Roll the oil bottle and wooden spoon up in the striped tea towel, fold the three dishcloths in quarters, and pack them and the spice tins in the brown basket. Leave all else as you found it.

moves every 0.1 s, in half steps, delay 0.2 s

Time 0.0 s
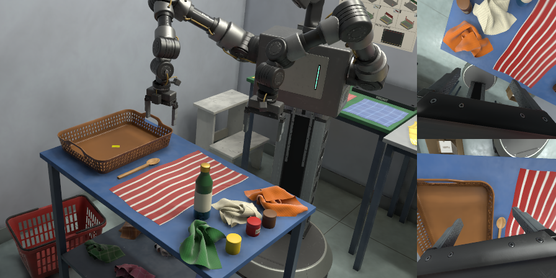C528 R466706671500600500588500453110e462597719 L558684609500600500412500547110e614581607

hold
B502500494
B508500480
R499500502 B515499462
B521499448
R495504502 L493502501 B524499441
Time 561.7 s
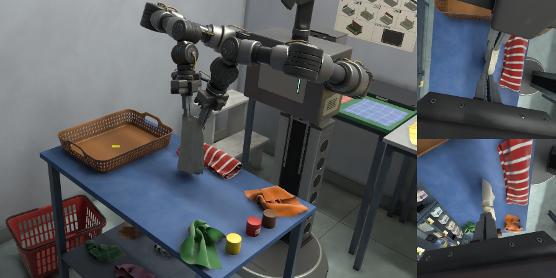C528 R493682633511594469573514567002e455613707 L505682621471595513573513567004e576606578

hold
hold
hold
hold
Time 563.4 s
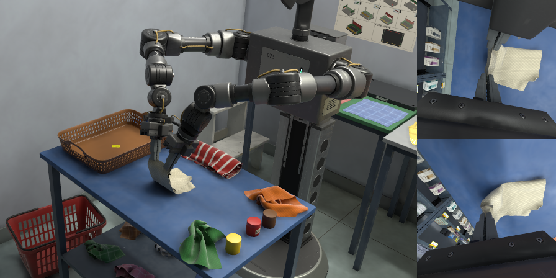C528 R466714604498589455569534564002e456637693 L478714591458591498570533563004e564631582

R489536487 L487536486
R491528491 L491528491499500502500
R494516494 L496514495499500502500
hold
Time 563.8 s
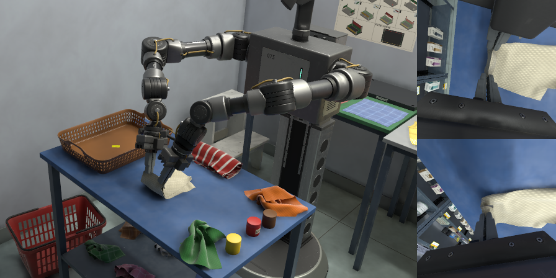C528 R462724600496588453568537563002e457644691 L474724587456590496569536563004e562639584

hold
hold
R501498503500500500522 L500500500
R501494503
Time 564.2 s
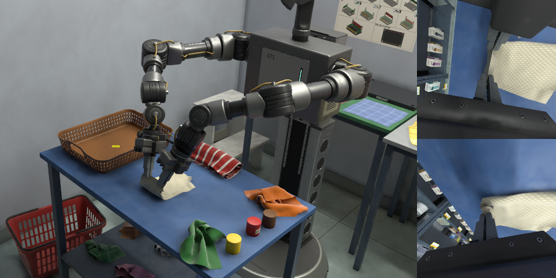C528 R461726599496588452568537563002e457645690 L473726586456590496569537562004e562641585

R500490504
R500484509
R496472520
R495466531500502500500
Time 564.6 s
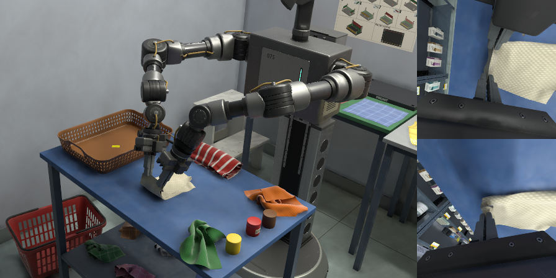C528 R461725599496588452568537563002e457645691 L473726586456590496569537562004e562641585

R508476532506508494500
R527488526510516485500
R539494521512518482500
R541496522512518482500e503490495 Le498500499
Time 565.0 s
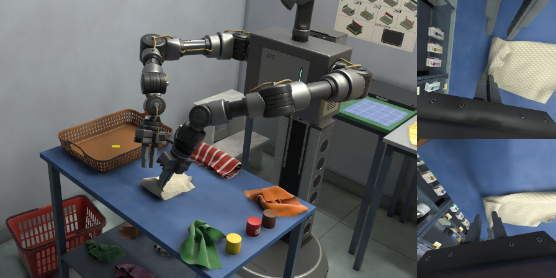C528 R461720605496588454571535561024e455641696 L473726586456590496569537562004e562641585

R541496522510518481500e502490496
R540498524510518481500
R540498524512518482500
R541498522511518483500
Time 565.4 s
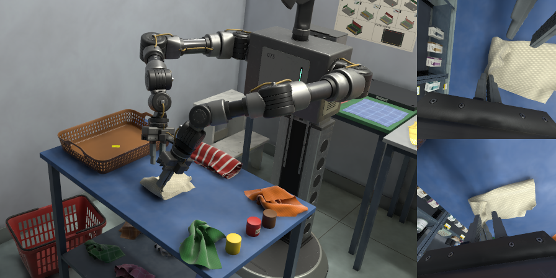C528 R470718609503592461583520553024e455639695 L473726586456590496569537562004e562640585

R544508515509522487500
R549520510509524491500
R553524508509526496500
R553524508509526496500
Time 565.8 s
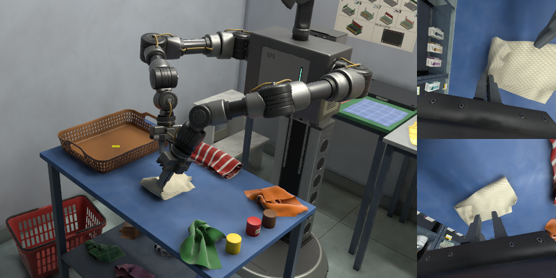C528 R479719614509594467591506541024e455640694 L473726586456590496569537562004e561641585

R550524509507524495500
R551524507507524495500
R550524509509526496500
R550522509509524496500
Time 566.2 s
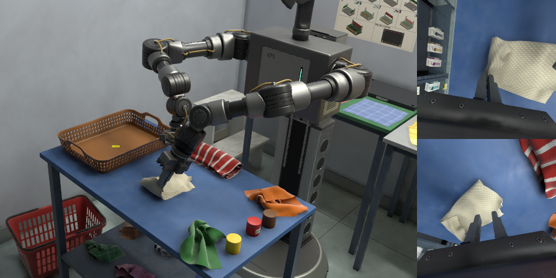C528 R490724616506596472597500523024e458644688 L473726586456590496569537562004e561641585

R531512505505514498500
hold
hold
hold
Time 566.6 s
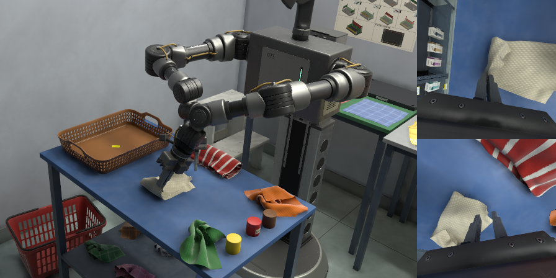C528 R499728617504597476600497507024e461647682 L473726586456590496569537562004e561641585

R498510499
R499520497e500508500
R500526496e501508498
R500524496e505516496
